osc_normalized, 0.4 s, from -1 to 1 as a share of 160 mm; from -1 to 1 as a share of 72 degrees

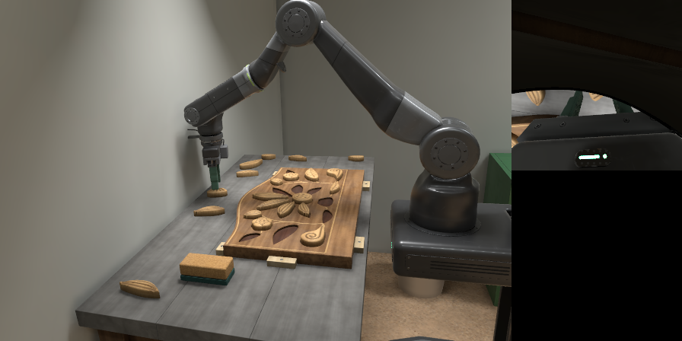R 678 -110 844, 0 -1 -100, 28 -96 0, 53. Base. Camera 213 954 1259, 29 -90 -32, -96 -28 -7

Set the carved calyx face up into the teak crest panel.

[-0.002, 0.003, -0.140, 0.000, 0.002, 0.004, 0.51, 0.000, 0.000, 0.000]
